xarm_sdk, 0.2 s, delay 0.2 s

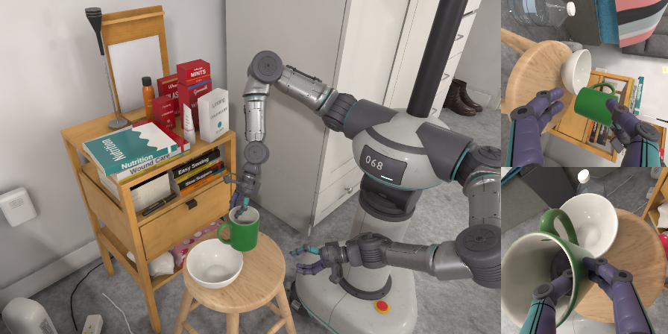R 357 -248 608, 58 15 -80, -18 -93 -31, 0, tips 0 -4 95, 8 3 95, -8 6 97. L 355 -38 600, 56 -74 -37, 23 -30 93, 40, tips 0 26 96, 8 -25 97, -8 -25 97. Camera 836 271 1270, -58 -57 -58, -71 70 2
right.set_servo_cartesian([357.2, -248.4, 607.8, -159.1, -31.2, -22.3])
right.set_gripper_position(0)
right.move_thumb(0.0, -4.0, 95.0)
right.move_index(7.6, 2.6, 95.3)
right.move_middle(-7.6, 5.8, 97.0)
left.set_servo_cartesian([355.0, -38.4, 600.0, 111.9, 0.1, 37.3])
left.set_gripper_position(406)
left.move_thumb(0.0, 26.1, 95.9)
left.move_index(7.6, -25.0, 96.9)
left.move_middle(-7.6, -25.0, 96.9)

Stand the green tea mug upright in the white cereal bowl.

right.set_servo_cartesian([406.8, -254.4, 608.9, -158.7, -31.1, -36.5])
right.move_thumb(0.0, 25.7, 63.0)
right.move_index(7.6, -22.2, 75.7)
right.move_middle(-7.6, -25.2, 73.3)
left.set_servo_cartesian([354.9, -38.4, 600.1, 111.9, 0.1, 37.3])
left.set_gripper_position(415)
left.move_thumb(0.0, 26.5, 96.0)
left.move_index(7.6, -25.3, 96.9)
left.move_middle(-7.6, -25.3, 96.9)
